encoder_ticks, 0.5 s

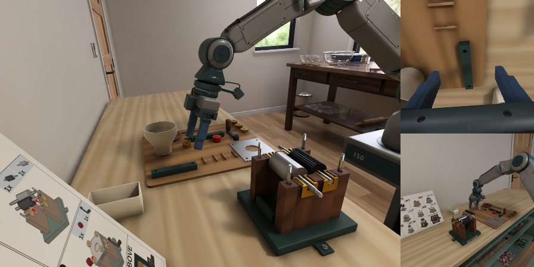R joints 34 41 30 83 -22 44 1, 694 -146 103, 31 0 -95, 0 100 0, 76. Torso joints 490. Base. Camera 824 374 342, -25 -89 -39, -95 30 -6
2429,2512,2392,2988,1794,2553,2062,76,490,0,0,2048

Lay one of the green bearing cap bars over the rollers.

2431,2523,2384,3006,1786,2509,2064,76,490,0,0,2048
